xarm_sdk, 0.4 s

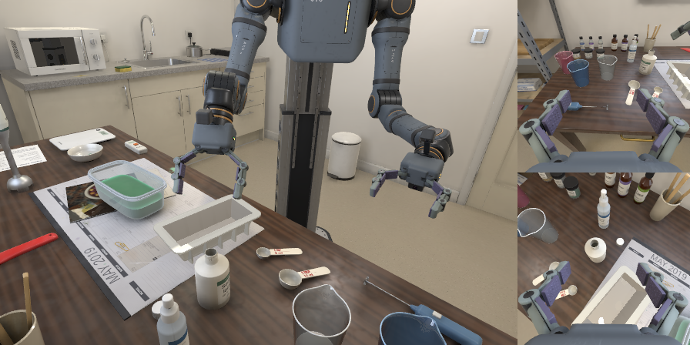R 648 -320 189, 63 -10 -77, -18 -98 -1, 106. L 641 68 169, 72 -64 -28, -67 -74 0, 106. Camera 1157 -243 501, -89 4 -45, 3 100 2
right.set_servo_cartesian([647.9, -320.0, 189.0, -178.9, -39.5, -11.1])
right.set_gripper_position(850)
left.set_servo_cartesian([640.5, 68.1, 169.2, -179.7, -74.0, -42.2])
left.set_gripper_position(850)

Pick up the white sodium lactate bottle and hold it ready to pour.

right.set_servo_cartesian([661.7, -298.2, 135.6, -180.0, -41.1, -10.5])
left.set_servo_cartesian([639.8, 68.6, 170.0, -179.8, -74.0, -42.2])
